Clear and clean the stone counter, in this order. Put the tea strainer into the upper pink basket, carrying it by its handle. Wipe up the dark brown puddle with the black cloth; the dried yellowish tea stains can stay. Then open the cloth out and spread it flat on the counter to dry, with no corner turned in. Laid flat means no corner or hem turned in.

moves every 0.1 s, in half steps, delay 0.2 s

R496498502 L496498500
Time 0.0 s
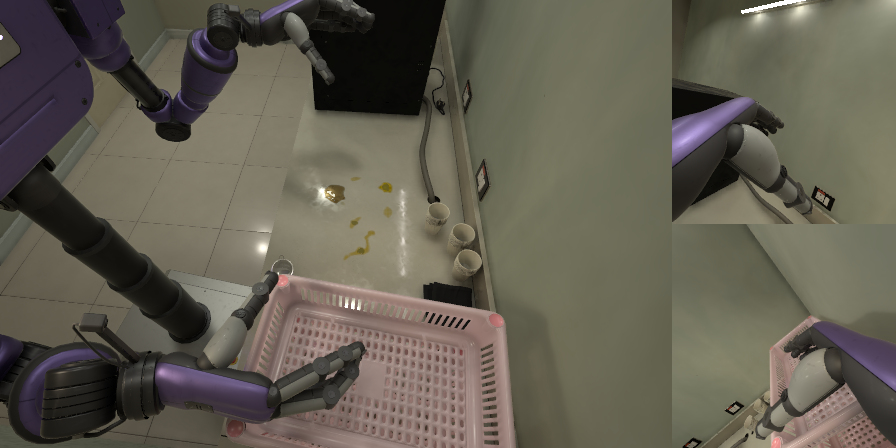C556 R485644296562526574576504435168t526482716i537682718m507683719r478684713l451681680e318702285 L506622477582543462445540427168t526518716i537318718m507317719r478316713l451319680e345698497

hold
R498498500 Li502500500m501500500r500518502l500504502
Li503500500m502500500r501572489l503539511
Li504500500m503500500r503602448l510593492
Lm503500500r504586407l513605443
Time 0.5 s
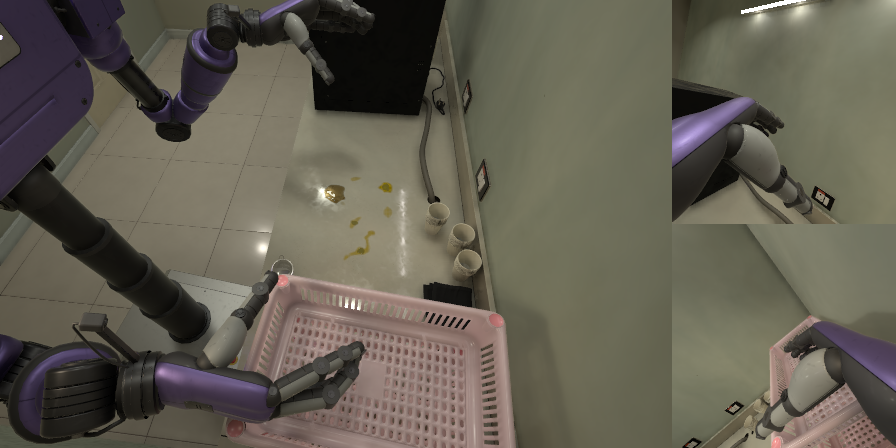C556 R485644296562526574576504435168t526482716i537682718m507683719r478684713l451681680e318702285 L506622477582544463445540427168t526518716i538318718m508317719r478329714l451323682e346698497

Lr503538420l509565421
Lr501506459l502517439
Ll500499478
Rt500501500i500499500m500499500r500499500l500499500 Lt500499500i500502501m500501500r501500497l501498491
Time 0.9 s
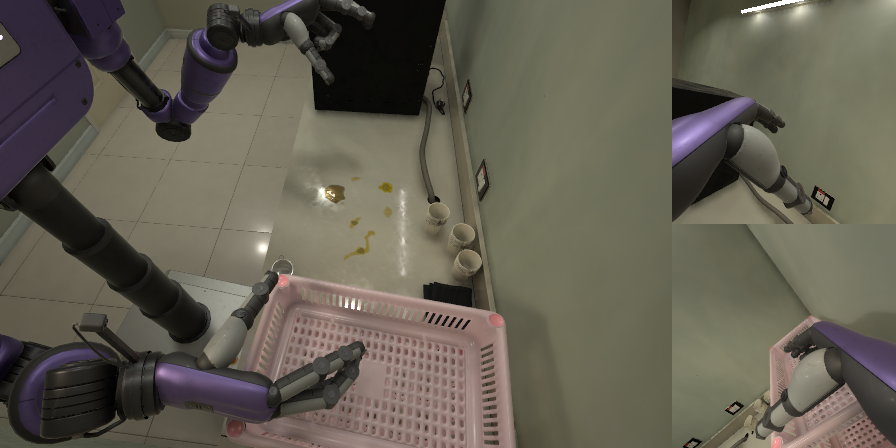C556 R485644296562526574576504435168t526482716i537682718m507683719r478684713l451681680e319701285 L506622477582544463445540427168t526519716i541318718m511317719r482430621l463435621e346698497

R496496502t500509501i500491501m500491500r500491500l500494504e517496489 L498502498502500500500t500491502i500512501m500509500l501498495
R494492503498502498500t500512501i500486501m500488500r500488500l500492504e512498481 L499508490504502502500t500486502i500514501m500512500
R492490503494504496500t500515501i500487500m500488500r500488500e506498478 L500514478505504506500t500486501i500511500m500512500
R490486505493506493500t500513500i500489500m500488500r500488500e504500482 L501522468509504511500i500510499m500512500
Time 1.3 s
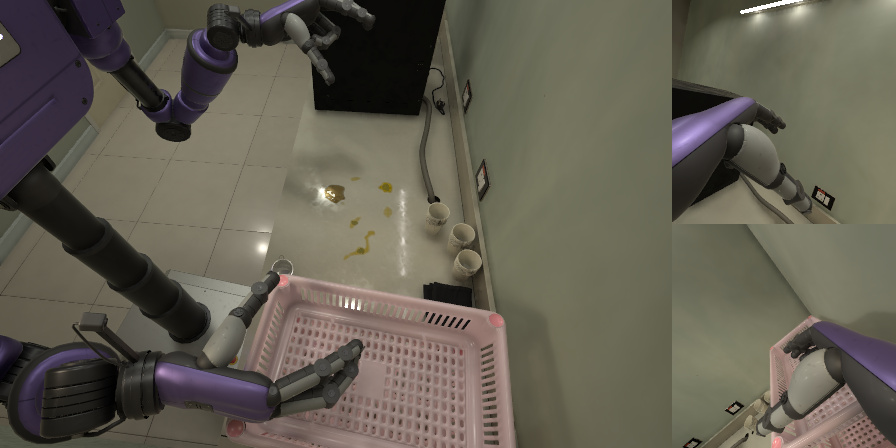C556 R485643296562526574576504435163t526488717i537675719m507678719r478678713l451677682e318701285 L506623476582544463445541427163t526514717i541327720m511323719r483430616l463432605e346698497

R487482507493508491500t500513500i500488500m500488500r500488500l500499501e498500480 L502530456513506513500i500511500m500512500
R483480509491510489500t500512500i500488500m500488500r500488500l500498501e494500475 L501538444515508515500i501511500m500512500
R481476510489510487500t500513500i500488500m500488500r500488500l500496502e492500473 L499540440517510515500t500497498i501512500m500512500
R481476512487510487500t500512500i500488500m500488500r500488500l501493503e494498473 L497542440517510515500t500490500i500511500m500512500
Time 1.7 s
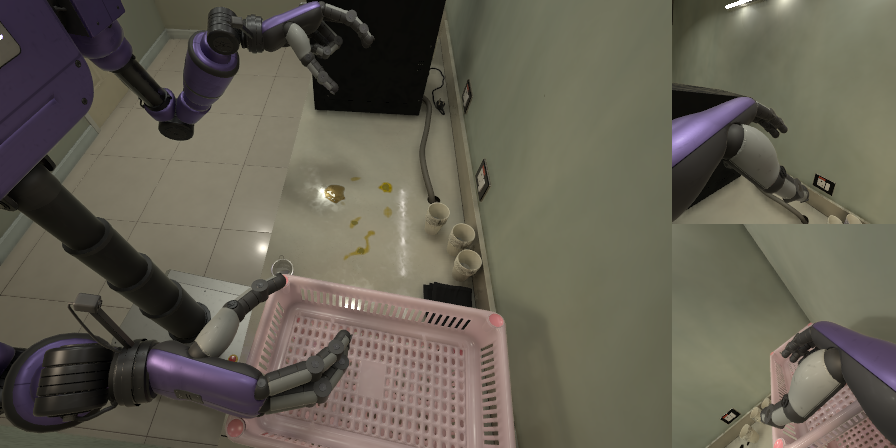C556 R484640296568527568572496430129t526505718i537658719m507661719r478662713l451673684e315702282 L507629469577553464440542432135t526501719i541341719m511339719r483430616l463431605e349697498

R481476512487508487500t500510500i500488500m500488500r500488500l500496502e494498475 L497544440517510517500t500488500i500512500m500512500
R481478512489508487500t500510500i500488500m500488500r500488500l500495502e496498480 L495546437515510517500t500489500i500512500m500512500
R481478510489510487500t500509500i500488500m500488500r500488500l500493503e496500480 L491546437515512517500t500489500i500512500m500512500
R479482510487510487500t500509500i500488500m500488500r500488500l500492503e496500480 L487546439515512517500t500489500i500512500m500512500
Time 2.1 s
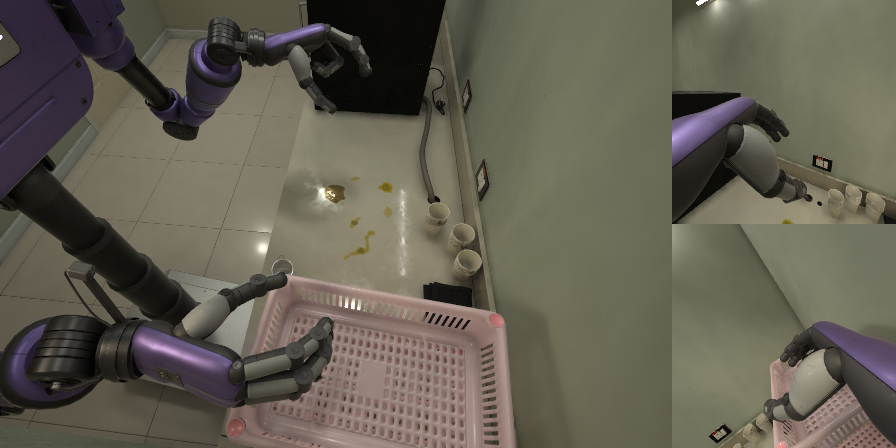C556 R481635298576527559564482425099t526519718i537643719m507646719r478646713l451666687e308702279 L506640456568566469432543441110t526491718i542356720m511354719r483430616l463431605e354697497

R477482512487508487500t500508500i500488500m500488500r500488500l500489502e496498482 L487546441513510515500t500489500i500512500m500512500
R477484512487508489500t500508500i500488500m500488500r500488500l500485501e497498484 L487546441513510515500t500489500i500512500m500512500
R477486510487510489500t500508500i500495500m500488500r500488500l500487500e497498486 L485548441513510515500t500489500i500512500m500512500
R475490510487510489500t500509500i500495500m500495500r500495500l500488500e497500488 L483548440513510515500t500489500i500512500m500512500
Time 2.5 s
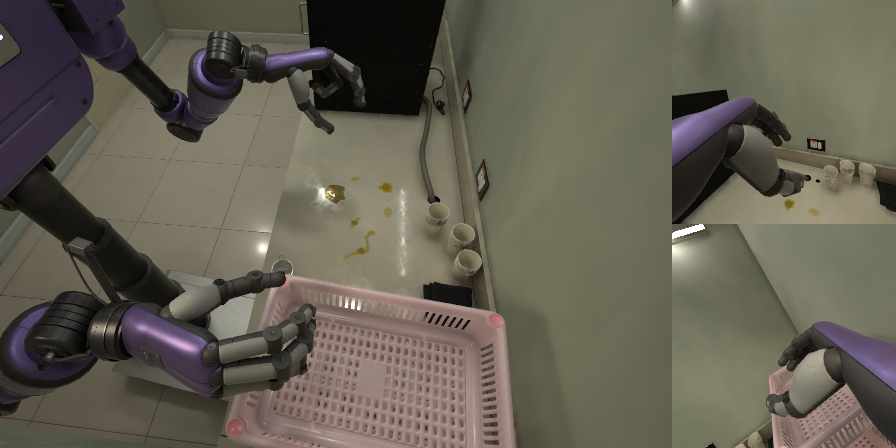C556 R477631299583526549555469423072t526530718i537627719m507630719r478631713l452653691e302703279 L503651443559576473424541449080t526478718i542372720m511370719r483430616l463431605e359697495

R473490512487510489500t500509500m500496500r500496500l500487500e497500486 L481546440513510515500t500489500i500506500m500511500
R473494510487510491500t500501500i500496500l500483500e495498486 L481548442513510515500t500489500i500505500m500505500
R471496508485510491500t501511498i500491499m500494499l500487500e495498486 L479548442511510515500t500488500i500502500m500503500
R469502505485510493500t500501500i500499500m500499500l500497500e494498481 L477548442511510515500t500488500
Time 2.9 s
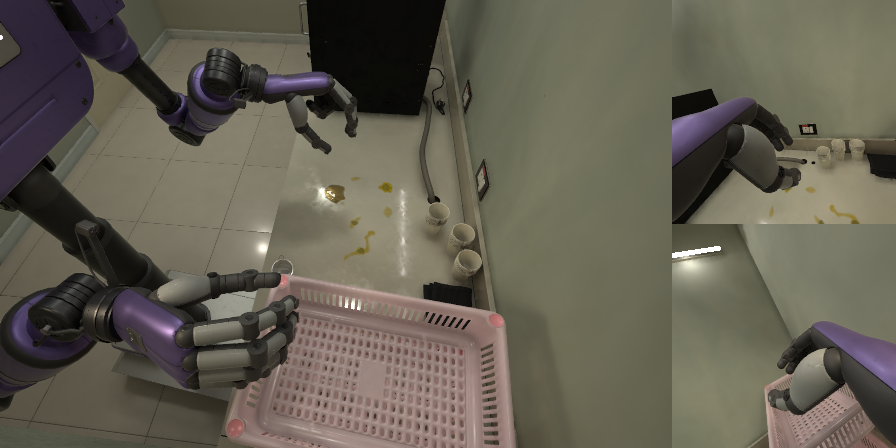C556 R472629300590524537544456422054t526541718i537621719m507622719r478622713l452635691e296703280 L499662430550584479418538458053t527464718i542385720m511385719r483430616l463431605e363697491

R468506503485510493500t500511498i500496499m500497499l500498500e492498479 L477548442511508515500t500496499i500503499m500503499r500499499l501500499
R466510503484510495500t499498501i500505500m500502500e490496477 L477548444511508513500t501488497i499507498m500507498r500499496l501500496
R464518501486510497500e486496471 L475550444511508513500t500496499i500501499m500501499r499500500l500500499
R460524499486510497500i500504501e485496465 L473548443509508513500t500489498i499503499m500503499r500500497l500500497
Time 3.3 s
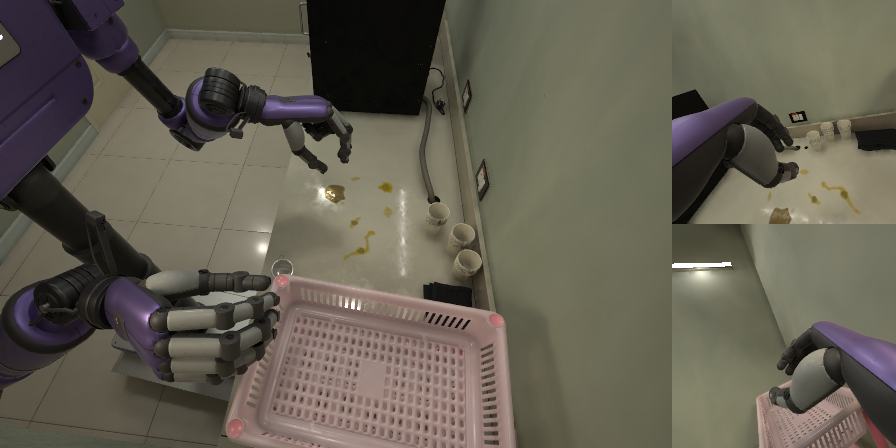C556 R466629299594523525534444424043t527548716i537616719m507618719r478621713l452626691e288702281 L494674418540590485413533465039t527453717i542388719m511387719r483430615l463431604e366698485

R458532496484510499500e486494449 L473548443509508513500t499503501i500495501m500496501r500500503l500500502e527500466
R456542492484512503500e487492439 L473550443511508513500t500500501i500500501m500500501r500500501l501500500e538494481
R457544488488510505500e481490458 L471550443511508513500t499506502i501496501m500496501r500500503l501500502e549486494
R457550488489508507500e474492480 L470550447509508513500e543490488
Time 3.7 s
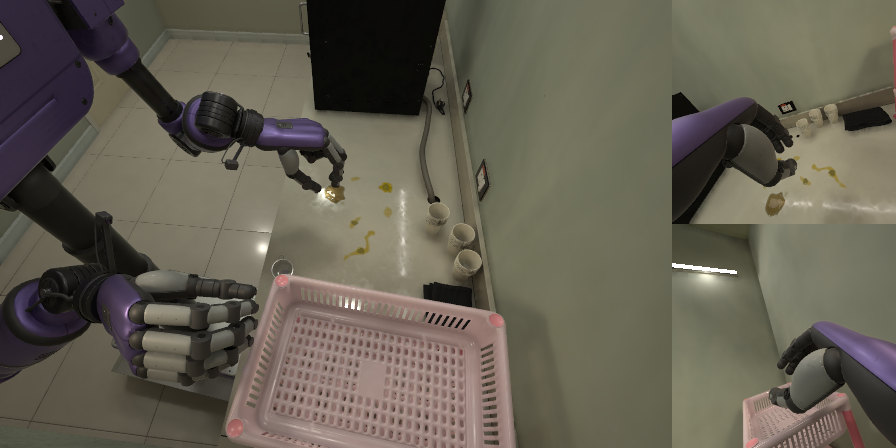C556 R457633298596523512525435428049t526544718i537620720m507620719r478621713l452625691e278701278 L488685406532594492409529472031t527446716i541389718m511389718r483430614l463431603e367699479

R459550488489508509500e473492488 L470548449509508515500e529496470
R459552486491508509500e477492492 L468548447507508515500e520500458
R461552485493508511500 L469548445507506513500e516500455
R463556483495506512500 L468552447509506511500
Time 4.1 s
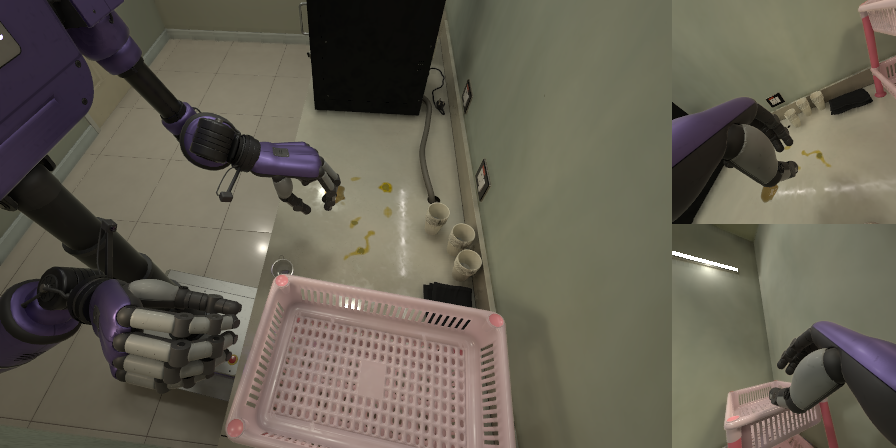C556 R448644295596528502522430432049t526544718i537620720m507620719r478621713l452625691e266698274 L482696395524597499405523478037t526450718i542386719m511386719r483430616l463431604e371698476

R465554483495506512500 L468550449509506511500
R465554483495506514500 L466548449509506511500
R465556483497506514500e480494518 L466548447507508511500
R465556481497506514500e478494524 L464550447507506511500
